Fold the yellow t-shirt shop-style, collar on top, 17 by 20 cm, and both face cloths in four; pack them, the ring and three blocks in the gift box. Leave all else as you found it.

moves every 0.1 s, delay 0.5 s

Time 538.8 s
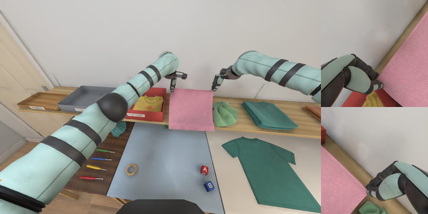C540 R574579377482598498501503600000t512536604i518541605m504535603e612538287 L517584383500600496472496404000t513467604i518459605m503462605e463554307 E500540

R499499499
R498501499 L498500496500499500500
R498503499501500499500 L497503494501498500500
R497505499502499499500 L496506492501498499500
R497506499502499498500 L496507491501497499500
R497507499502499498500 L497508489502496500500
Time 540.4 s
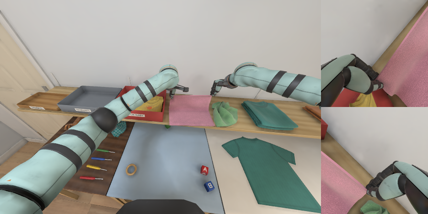C540 R573586372487599511501489599000t512536604i518541605m504535603e618540281 L516591372501600510480510403000t513467604i518459605m503462605e449571308 E500540

R499509487508501499500 L498508489507500500500
R499509487508501499500 L498508489508500500500
R499509487507501499500 L498508488508500499500
R499508487507501499500 L498507489507500499500
R499509487507501499500 L499507489507500499500
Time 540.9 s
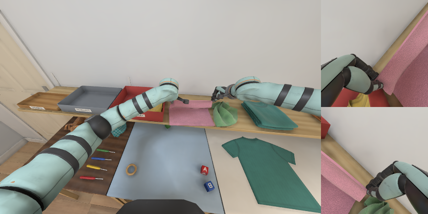C540 R573591366489596525503475597000t512536604i518541605m504535603e623542274 L516595367503597524480524405000t513467604i518459605m503462605e443578306 E500540

R499509488507501499500 L499508489507500499500
R499508488507501499500 L498508489507501499500
R499508488507501499500 L498506490507501499500
R499507489506500500500 L499506491506500499500
R499506491505500500500 L499504493505500500500
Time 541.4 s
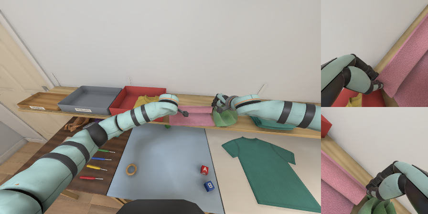C540 R573597360491592539504461592000t512536604i518541605m504535603e626547269 L516600362504593537480537409000t513467604i518459605m503463605e440585303 E500540

R499503494504501500500 L499502494504500500500
R498501496
R498499498 L498500498
L498499499
hold
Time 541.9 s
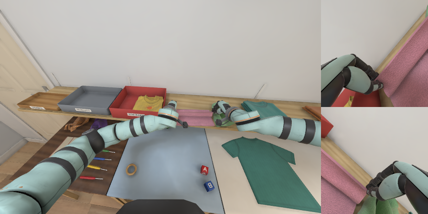C540 R573601355493587550505451587000t512536604i518540605m504535603e628552266 L517604358505588548480548415000t513467604i518459605m503463605e437591301 E500540

hold
R500500497501500499500 L499499497501500499500e499498501
R500501495503500499500 L499501495503500499500
R499503493504500499500 L499502493505500499500
R499505492505501499500 L499503491505500499500
R499507490506501499500 L499505490506500499500
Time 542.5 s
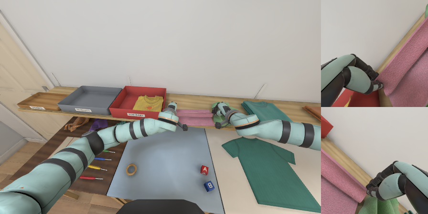C540 R573602354493586551506449586000t512536604i518540605m504535603e628553266 L516604357505587550480549415000t513467604i518459605m503463605e437591300 E500540

R499507490507501499500 L499505490507500499500
R499507490508501499500 L498505490507500499500
R499507489507501499500 L498505490507500499500
R499507489506501499500e501508497 L499504491507500499500
R499506490506501499500 L499504491507500500500
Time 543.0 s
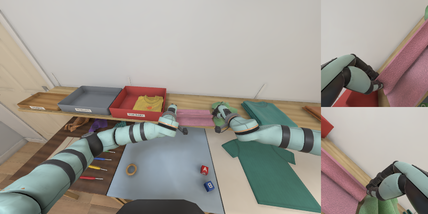C540 R573604352495582557506444582000t512536604i518540605m504535603e629557264 L517606354506583555481556419000t513467604i518459605m503463605e435594299 E500540

R499505491506501499500 L499504491506500499500
R499505491506501499500 L499503492505500499500
R499504492504500500500 L498502494504500500500
R499502494503500500500 L498501495503500500500
L499500497e500498501
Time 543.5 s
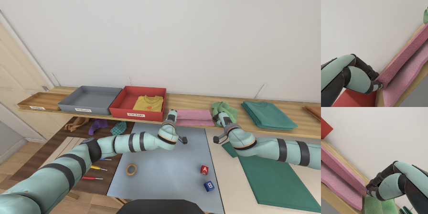C540 R573609347497574567506433574000t512536604i518540605m504535603e630563262 L517609350507575566482566427000t513467604i518459605m503463605e434598296 E500540

R499499499
hold
hold
hold
hold
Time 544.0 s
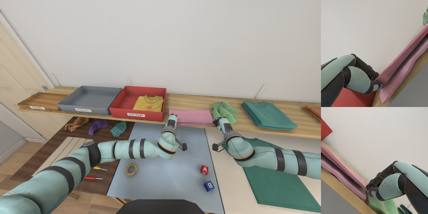C540 R573611344498569573506428569000t512536604i518540605m504536603e630567260 L517611347508570571483572432000t513467604i518459605m503463605e434600294 E500540

Rt504522489i498483491m500497498 L498498498t503475488i498517492m501507496
R499497498t502510495i499496497m500505500 L498497498t502487494i499506496m500498498
Rt501495500i500505499m499512502 Lt500502499i500493500m500490501
R499497499t501490501i500508500m499517504 L499497498t500507500i500489500m500486500
R499497499t501487502i500512500m500513503 Lt500510501i500489500m500485501
Rt502487502i499511501m500510502 L499498498t499509501i499492499m501488500
Rt502493501i499508500m500506500 L499498498t500504500i500497500m500496500
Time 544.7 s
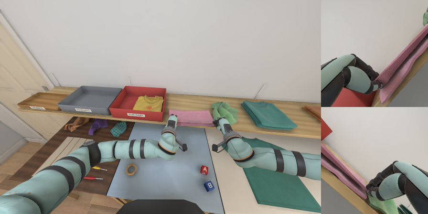C540 R573611344498569573506428569000t512536604i518541605m504536603e630567260 L517611347508570571483571432000t513467604i518459605m504462605e434600294 E500540

Rt501499500i499505500m500504500 Lt500501500m500501500
Rt500502500i500503500 Lt500499500i500502500
Rt500504500i500503500
Rt500508498i500497499m500497499 Li500501500
Rt501513496i500492498m500494498
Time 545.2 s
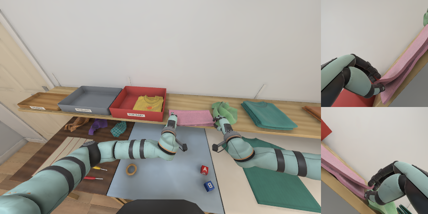C540 R573611344498569573506428569016t513524605i518554605m503553606e630566260 L517610347508569571483572432016t513475605i518446605m504445605e434600294 E500540

Rt501515495i500490498m500493498
Rt501510496
Rt500505498
Rt500502500i500498500
Rt499500500i500499500m501500500 Lt500501500i500499500m500498500
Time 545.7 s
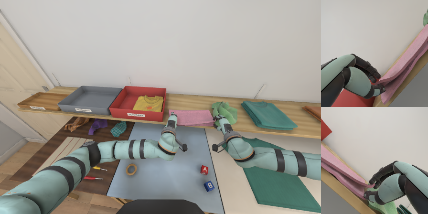C540 R573611344498569573506428569011t513531603i517554604m503554605e630566260 L517610347508570571483572432014t513474604i518447605m504448605e434600294 E500540

R499497495t500498501i500501501m500502501 L498498496t500507500i500493500m500493500
R499496491t499490502i500506501m500506501 L498497491t500508500i500492500m500492500
R499495488t499484502i500510501m500510501 L498496485
R499493486t499484502i500510501m500510501 L497495482t500503500
R500491489497497497500i500508500m500509500 L497494484499501501500
R500489496494493494500i500506500 L497494487498502502500e497499501
R501488501492491493500m501504500 L497494490498503503500
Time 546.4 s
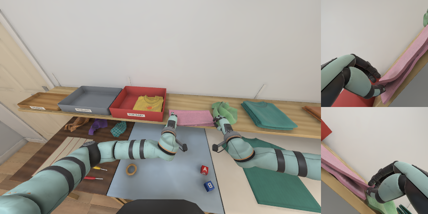C540 R573610342498569573506428569004t513534602i518551605m503551604e630566259 L516610346508570571483572432020t513477605i518444605m504444605e434601294 E500540

R501488502492490493500 L497494493498503503500
R500487501492490493500i499500500m501501500 L498494494498503503500
R500486501492491493500i499499500m500499500 L498494493498503503500
R500487501492491493500i499498500 L497493493498503503500
R500488501492491493500 L497493494497503503500
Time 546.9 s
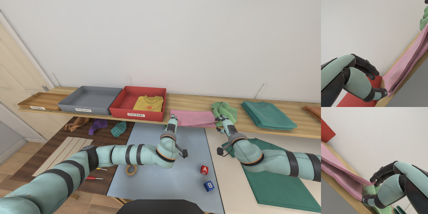C540 R574607338498573568497432573033t512518605i518564605m503563605e632557256 L516608338508571570479570431030t512482605i518439605m503439605e432602293 E500540

R500489501492491493500i500497500m500499500 L497493496497503503500
R500491502492490493500m500499500 L497493497498503503500
R500493503493489494500 L496493497498504502500
R499494503494489495500i499498500 L496492497497505500500
R499495503494488495500 L495492498496505499500
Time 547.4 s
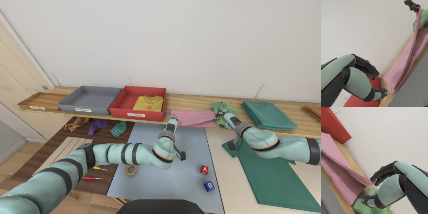C540 R574602339497582557477444580034t512517605i518564605m504564605e632546253 L515606335508574567472566430030t512482605i518439605m503439605e431601293 E500540

R499495503494488496500m500500501 L494492497496506499500
R499495503494488496500 L494492497497506499500
R498496504494487496500i500498500 L494491498497506499500
R498496505494487496500i500498499 L493491499496507498500e484484505
R499495506494488495500m501501500e490483516 L492491499496507498500e482483505
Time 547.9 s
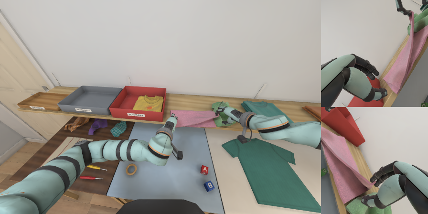C540 R575598340498590544456459580032t512517605i518562605m503562605e631539252 L514603334509578562464561429030t512482605i518439605m504439605e428598295 E500540

R498495507494488495500e492490516 L491491499497506499500
R497496506494488496500 L491490498497506499500
R497497506494488496500i500499500 L492490498496506499500
R497497506494487496500 L492491499496506499500
R496496507493487496500 L491490500497506499500
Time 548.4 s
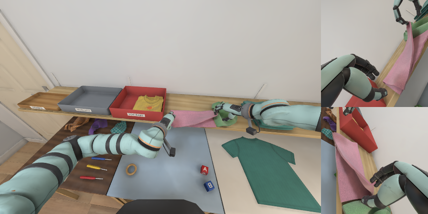C540 R575597343495595532433473570031t512517605i517561605m503561606e627531258 L511598333519582554457557430030t512482605i518439605m504439605e418590297 E500540

R496497508494488496500i500499500m500502500 L490490500497506499500
R496497508494489497500 L489490500496506499500
R496498507495489497500 L490490499497506499500
R497498505496491497500 L492492499498505499500
R498498503497494497500 L495493499498503499500
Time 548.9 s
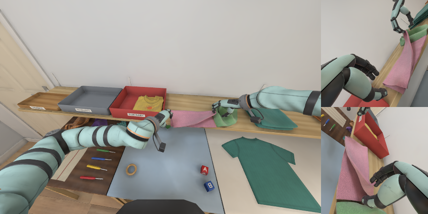C540 R574596347497598520417487554031t512517605i518561605m504561605e625532267 L507594332526585546450553432030t512482605i518439605m504439605e409583297 E500540

R498498501499497498500 L497495499499502499500
R499498500i499500501m499500500
R499498499500500500500
hold
hold
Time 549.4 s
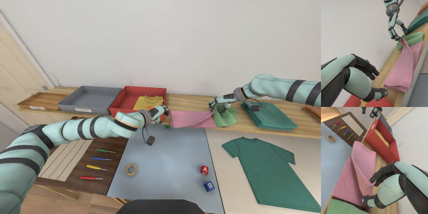C540 R573596351500599510408496538032t512517605i518561605m504562605e621534274 L503590332532586539444550434030t512482605i518439605m504439605e403576296 E500540

Ri500500499
Rm501500499
L499499500
Ri501500500
hold
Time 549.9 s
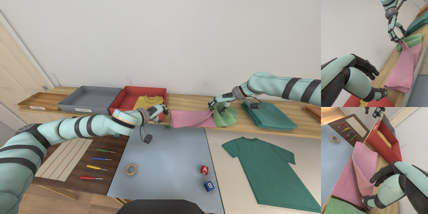C540 R573596352501600509407498536032t512517605i517561606m503562605e620534276 L503589332533586538443550435030t512482605i518439605m504439605e401575295 E500540

L499499498
Ri500501500m500499501
R500499498
R501500496500499499500
R502502494
R503504492500498498500
R504506490499498498500i499500500
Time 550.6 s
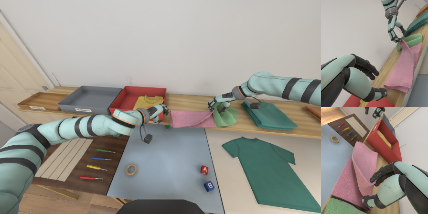C540 R573596351501600509407498536032t512517605i518561605m504562604e620534276 L503590333533586538443550435030t512482605i518439605m504439605e401575295 E500540

R505507489499498498500
R505508489500498497500
R504509490500497497500e501500498
R504510491499497497500e500499499
R504511491499498497500
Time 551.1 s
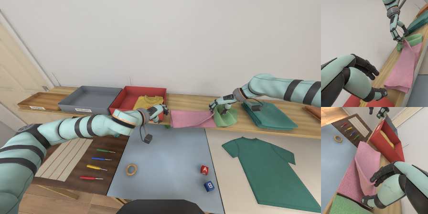C540 R574598348503600508406500534032t512517605i518562605m504562606e621535274 L503590333533586538443550435030t512482605i518439605m504439605e401575295 E500540

R504511491500499497500i500499500
R503510492500499498500
R502509494499498498500
R501507495m500500499
R501505497500500499500
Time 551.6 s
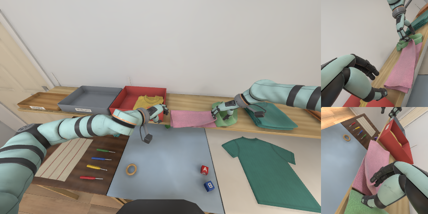C540 R578604344508599508405505529032t512517605i517562605m503562606e623535272 L503589333533586538443550435030t512482605i518439605m504439605e401575295 E500540

hold
R499499498
hold
hold
R499497499 L503500498500499500500
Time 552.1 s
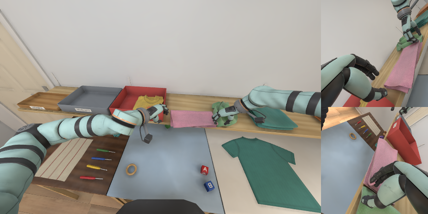C540 R579609341511599507404508528032t512517605i518562605m503561605e623536272 L503589333533586538443550435030t512482605i518439605m504439605e401575295 E500540

Rm500501501 L507501497501498499500
R499496499 L512502497503497498500
R499494499500500501500 L515504496504495497500
R498493499 L518506496504494497500
R498493499500500501500i501500500 L519507495504495497500e525520502
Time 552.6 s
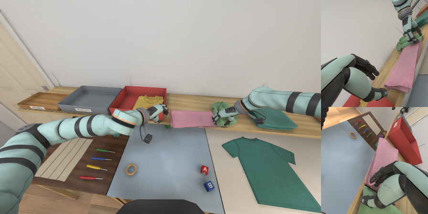C540 R579609341511599507404509528032t512517605i518562605m503561605e623536272 L503590333533587538444550434030t512482605i518439605m504439605e402576296 E500540

R498493499 L519507495505495497500e525519501
R498493499501500501500 L518507496505494497500
R498493500501500502500m501500500 L518506496505494497500
R498492500 L518506495505494497500
R498492499500500501500i499500500 L517507495504494497500
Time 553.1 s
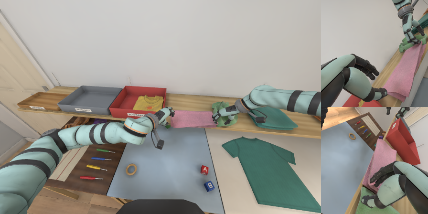C540 R579607341510599507404507528032t512517605i518562605m503562605e623536271 L512593331533582546452557433030t512482605i518439605m504439605e413586297 E500540

R497492499m499500500 L517507496504495497500
R497492500500500501500 L517508497505495497500e522511495
R497492500500499502500 L517508499506495497500e522509496
R497492500 L517508501505495498500e522508496
R498492500501500502500i500499500 L517508502505495498500e523507496
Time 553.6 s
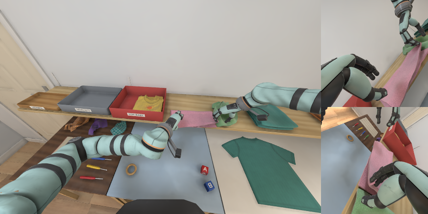C540 R578604342507599508404505528032t512517605i518562605m504562605e624535270 L523597330532576556462564433030t512482605i518439605m504439605e427597295 E500540

R497491500 L517507504505495498500e522504496
R497491500500500501500 L517508506505495498500e522503496
R496491500500500501500m501499500 L515508507505495498500e521502496
R496492500500500502500 L513507506504496498500e519502497
R497493500 L510505504503497498500e515501497
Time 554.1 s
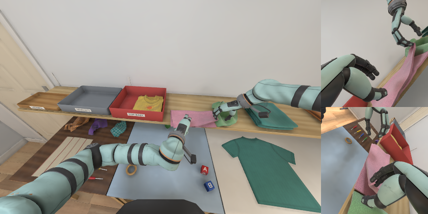C540 R577600342504600508404502527032t512517605i518562605m503562605e624535270 L533602331529569566472572437030t512482605i518439605m504439605e440603293 E500540

R498495500 L507503503502498499500
Rm500500499 L503500501501499499500
hold
hold
L498499499
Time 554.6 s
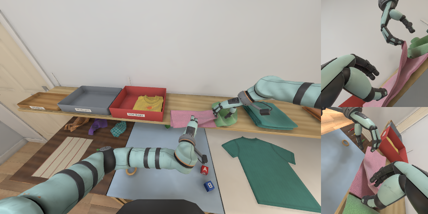C540 R576597343502600508404499527031t512517605i518561605m504561605e623534270 L541606335525563574480578441030t512482605i518439605m504439605e450604290 E500540

Ri499500499
L501499499
L505499499
Ri500501500m500501501 L509500498501500500500
L512500499
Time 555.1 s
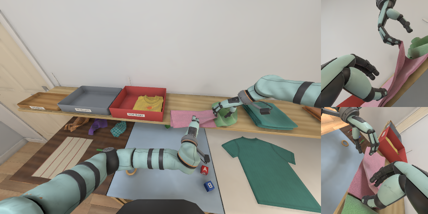C540 R576597343501600508404499527031t512517605i518561605m504561605e623534270 L542607336525562574481578441030t512482605i518439605m504439605e451604290 E500540

L514500501e515493502
L514500502e516487506
L511500503e513486508
L508499505500500500500e510487507
Ri500499501 L505498507e508488506
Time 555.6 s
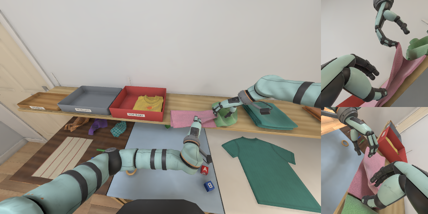C540 R576597343502600508404499527032t512517605i517562605m503562605e623534270 L545608336525561575481579442030t512482605i518439605m504439605e454604290 E500540

L503498509e506488506
L502499510e505487508
L501498512e505484510
L500497512e504484509
L500498509e504486506
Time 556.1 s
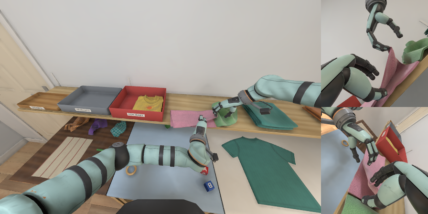C540 R576597343502600508404499527032t512517605i517562605m503562605e623534270 L552608339524561575481579442030t512482605i518439605m504439605e461597293 E500540

L500498505e503491504
Rm500499500 L499498501
Ri500499499
hold
hold
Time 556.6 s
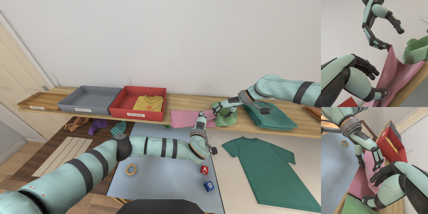C540 R576597343501600508404499527032t512517605i518562606m503562605e623534270 L553609346524561575481579442030t512482605i518439605m504439605e463590297 E500540

hold
R498500498 L497497499
R498501498i501501500m500501500 L495495499e497494504
R497502498 L492493499e494493506
R497503498500501501500 L489491500
R497504498 L488491500
R497503497i499500501 L487492499
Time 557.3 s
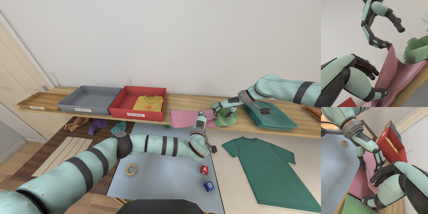C540 R576597343501600508404499527031t512517605i518561605m503561605e623534270 L553608346524561575481579442030t512482605i518439605m504439605e463589298 E500540

R497503497 L486494499
R498503498i499500500 L485495499
R498503498 L485496499
R498502498 L485496499e487497503
R498502498 L485496499
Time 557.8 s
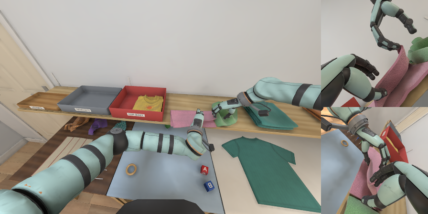C540 R575599343501600508404498528032t512517605i519562605m503562605e623535270 L549605347524562575481579442030t512482605i518439605m504439605e459587300 E500540

R498501499i500499500m500499500 L484497498
R498502499 L484498498
R499501498 L485498498
R499501498 L485499499
R498501498 L485499499e487498502
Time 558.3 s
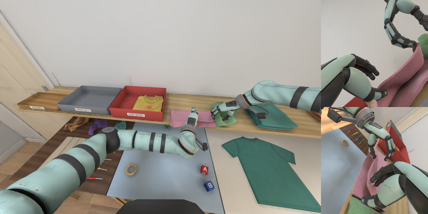C540 R574601342501600508404498528032t512517605i518562605m503562605e623536270 L542603347524561575481579442030t512482605i518439605m504439605e451587301 E500540

R498502498 L485498499e487497502
Rm500501500 L485498499e487498501
R499500498 L486499499
R499501498i500501500 L487499499
L489499499
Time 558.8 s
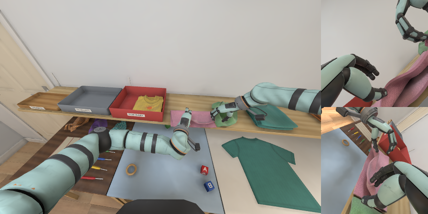C540 R574603342501600508404498528031t512517605i518561605m503561605e624536271 L534603346524561575481579442030t512482605i518439605m504439605e443588302 E500540

R499499499 L492499499
Rm501500500
L498498499
hold
hold
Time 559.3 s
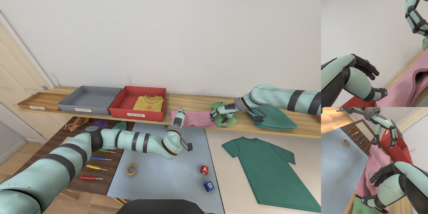C540 R574605341501600508404498528032t512517605i518561605m503562605e624537271 L527603346524561575481579442030t512482605i518439605m504439605e436588302 E500540

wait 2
L502498496
Rm499500500 L505498493
Ri500499500 L508499490
L512500488
L514500488e515503499
L515501489
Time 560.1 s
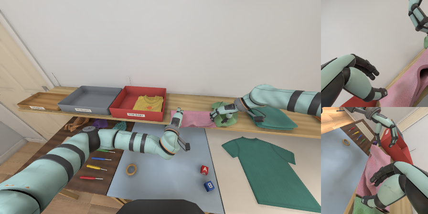C540 R574605342501600508404498528032t512517605i518562605m504562605e624537271 L525603346524561575481579442030t512482605i518439605m504439605e435588302 E500540

L516502491
L517503492
L519506493
L519509494
L514507496e515500498
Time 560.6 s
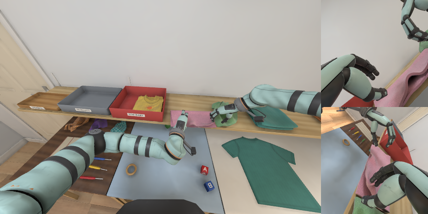C540 R574605342501600508404498528032t512517605i518561605m503562605e624537271 L531604341524561575481579442030t512482605i518439605m504439605e442591301 E500540

L508503498500501499500
L504501505
R498498499 L502499511
L501498516
L501498519
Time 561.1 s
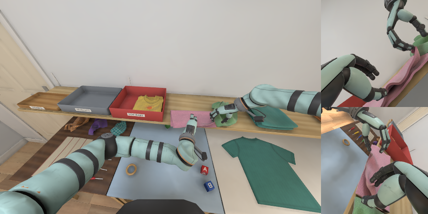C540 R574605342501600508404498528032t512517605i518561605m503562605e624537271 L542608338524561575481579442030t512482605i518439605m504439605e452593298 E500540

L501498517e504489505
L500498512
L499498505
hold
hold
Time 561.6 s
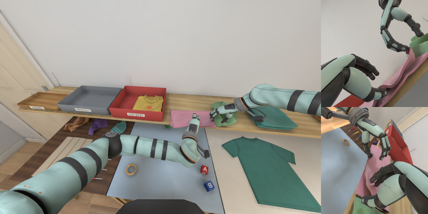C540 R574605342501600508404498528032t512517605i518561605m503562605e624537271 L544608344525561575481579442030t512482605i518439605m504439605e454590300 E500540

hold
L497499499
L494499500
L491498500
L489498499
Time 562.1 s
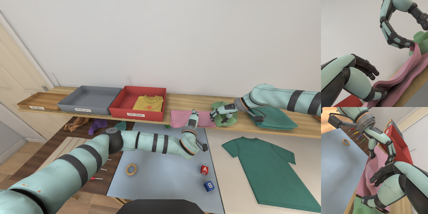C540 R574605341501600508404498528032t512517605i518561605m503562605e624537271 L545608348525561575481579442030t512482605i518439605m504439605e455588301 E500540

L487498499
L485499500
L486499499
L486498500e489496503
L486498500
L486499500500500501500
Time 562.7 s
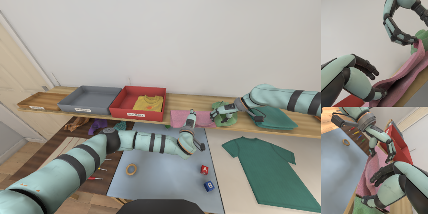C540 R574605342501600508404498528032t512517605i518561605m503562605e623537271 L541608349525561575481579442030t512482605i518439605m504439605e450588301 E500540

L486499500
L486498499
L486498500
L486499500
L487499499
